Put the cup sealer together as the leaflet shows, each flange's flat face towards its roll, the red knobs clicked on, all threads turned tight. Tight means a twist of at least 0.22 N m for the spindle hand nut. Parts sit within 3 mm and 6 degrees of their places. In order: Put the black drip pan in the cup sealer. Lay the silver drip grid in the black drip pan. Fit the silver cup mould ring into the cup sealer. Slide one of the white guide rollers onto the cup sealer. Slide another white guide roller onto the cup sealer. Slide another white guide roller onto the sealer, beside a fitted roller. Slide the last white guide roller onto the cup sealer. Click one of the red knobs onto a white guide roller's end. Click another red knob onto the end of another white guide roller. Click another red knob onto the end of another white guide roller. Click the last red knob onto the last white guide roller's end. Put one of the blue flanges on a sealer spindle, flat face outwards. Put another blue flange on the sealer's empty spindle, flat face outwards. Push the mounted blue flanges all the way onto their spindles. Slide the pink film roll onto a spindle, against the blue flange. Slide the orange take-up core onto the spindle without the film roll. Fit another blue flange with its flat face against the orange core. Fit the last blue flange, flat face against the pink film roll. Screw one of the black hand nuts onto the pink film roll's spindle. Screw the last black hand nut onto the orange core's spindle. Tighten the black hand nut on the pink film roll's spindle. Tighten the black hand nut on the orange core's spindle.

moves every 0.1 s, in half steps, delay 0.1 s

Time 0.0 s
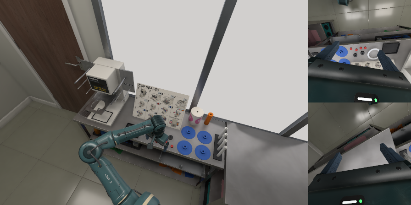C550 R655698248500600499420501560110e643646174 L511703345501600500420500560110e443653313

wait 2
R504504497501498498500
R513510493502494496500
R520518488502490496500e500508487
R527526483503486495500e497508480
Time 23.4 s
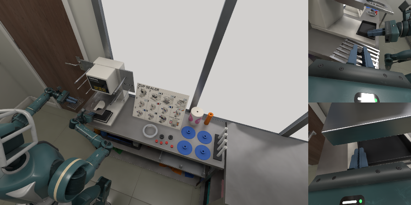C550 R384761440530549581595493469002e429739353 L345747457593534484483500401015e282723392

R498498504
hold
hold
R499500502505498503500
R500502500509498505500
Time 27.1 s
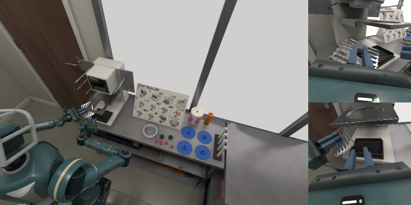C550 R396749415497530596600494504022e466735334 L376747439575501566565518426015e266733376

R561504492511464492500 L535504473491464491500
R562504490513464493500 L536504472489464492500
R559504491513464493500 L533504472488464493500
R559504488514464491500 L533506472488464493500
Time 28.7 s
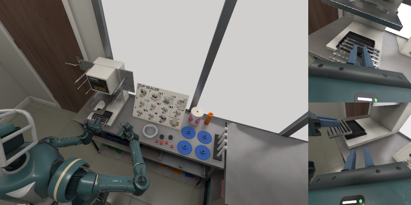C550 R442753406440542568563473573022e490719296 L399752419505534594600500494015e324755366

R561510488472494471500
R559508488473494474500 L500498500
R559508488472498476500
R556508489471502478500
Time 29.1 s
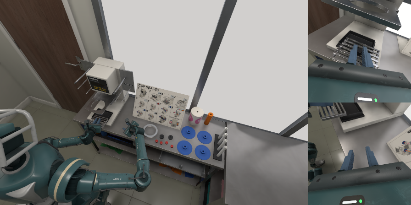C550 R455755403448566554555477581034e492712299 L399752419504534594600501495015e326755365

R554506488471506478500
R553506490471510478500
R553506490471514478500
R551506489470516479500
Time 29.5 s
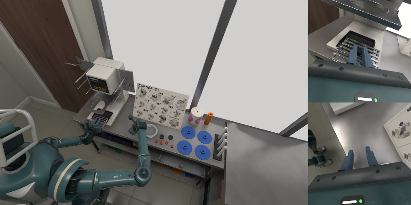C550 R467757401463584540556486581034e493708304 L399752419504534594600501495015e326755365

R551504489470516479500
R552504487470518479500
R550504488472516480500
R551502489472516480500
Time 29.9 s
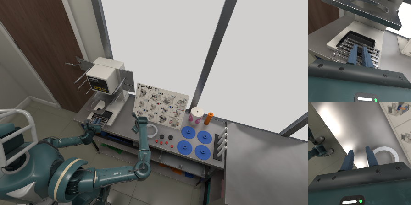C550 R478758398480595524565494576034e492706310 L399752419504534594600501495015e326755365

R550502488472516480500
R545502488474514481500
R538502489479512484500
R529500493483510489500
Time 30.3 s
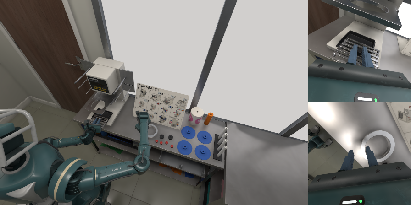C550 R489758396496600505573499569034e490704318 L399752419504534594600501495015e326755365

R519500494489506492500
R508500498
hold
R502500501500500500500
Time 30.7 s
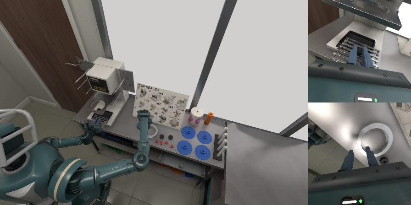C550 R492758395500600500575500567034e490704320 L399752419504534594600501495015e326755365

hold
R500500500
L500500504
L501500512498500499500
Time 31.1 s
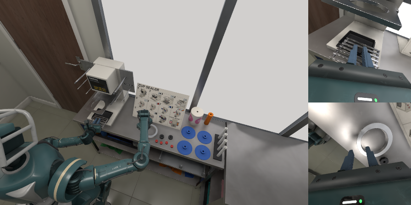C550 R492758395500600500575500567034e489704321 L399752419504534594600501495015e326755365

L501502528496500500500
L501502544492500502500
L502502556491500504500
L502502560492500502500
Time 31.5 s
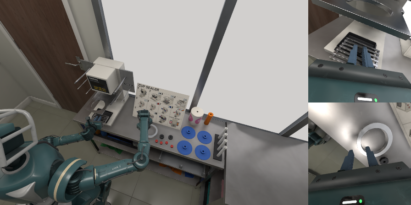C550 R492758395500600500575500567034e490704320 L400753426504538592600502495015e326754367

L501506557492500502500
L501510548495502502500
L503514533495502502500
L501514519497500501500
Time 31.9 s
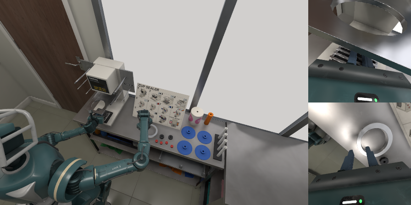C550 R492758395500600500575500567034e490704320 L400755437503543590600503495015e328751372

L503510511
L503506506503500499500
L502506505508500498500
L500512500511500497500
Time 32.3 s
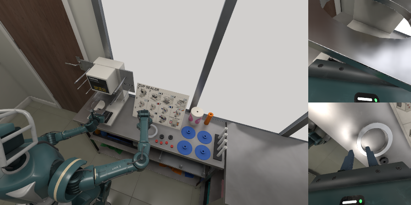C550 R492758395500600500575500567034e490704320 L401757439503543590600503495015e328750372

L499516497514500496500
L498518495511500497500
L498514495508500498500
L499508497
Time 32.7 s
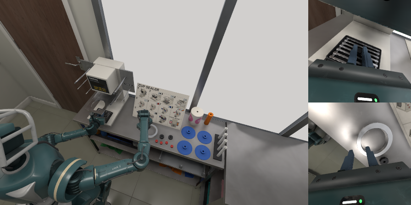C550 R492758395500600500575500567034e490704320 L400760439504535593600501495015e326752371

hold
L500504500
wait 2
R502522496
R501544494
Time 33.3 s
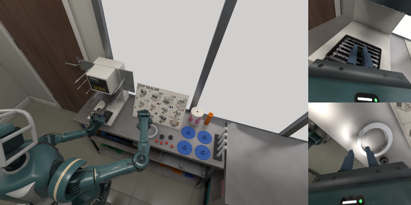C550 R492758395500600500575500567034e490704320 L400760439504534594600500495015e326752371

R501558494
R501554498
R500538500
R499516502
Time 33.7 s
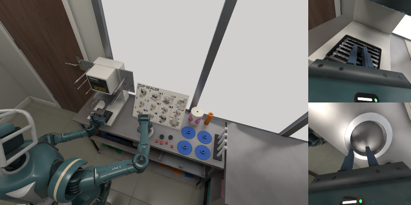C550 R492769394500600500575500567034e489707320 L400760439504534594600500495015e326752371

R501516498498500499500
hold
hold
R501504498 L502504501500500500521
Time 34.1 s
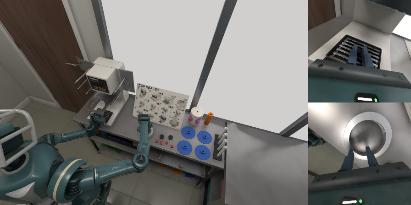C550 R492769394500600499575500567034e489707320 L400760439505534594600500495015e326752371

R501490498
R497466501
R488446501 L497504501
R463456501
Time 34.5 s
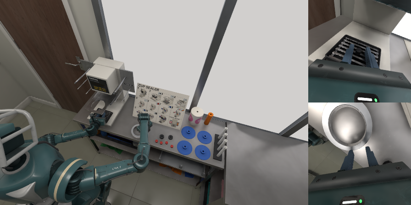C550 R492764394500600499575500567034e489706320 L401760439505533594600500495036e326752371

R445480500
R459494501
R484500500 L499500497
L500486484
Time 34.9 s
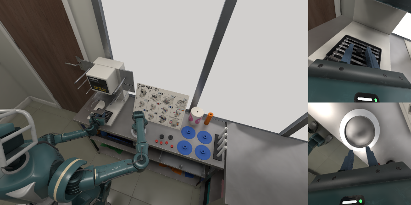C550 R483760394501600500575500566034e489705320 L400760439505533594600500495036e326752371

L498470465
L497464435
L495470411
L496480414
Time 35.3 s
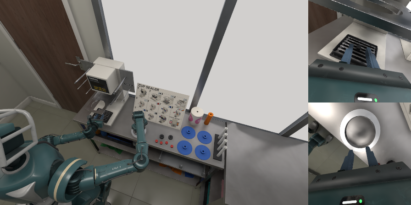C550 R483760394500600499575500566034e489705320 L400755429505534594600500495036e325753369

L498486433
L499492463
L500496484
hold
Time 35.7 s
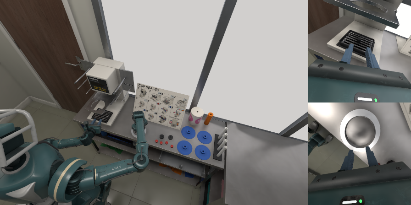C550 R483760394500600499575500566034e489705320 L399752417505534594600500495036e325756364

hold
hold
R480496499
R458494498 L500500500
R439492499500502500500
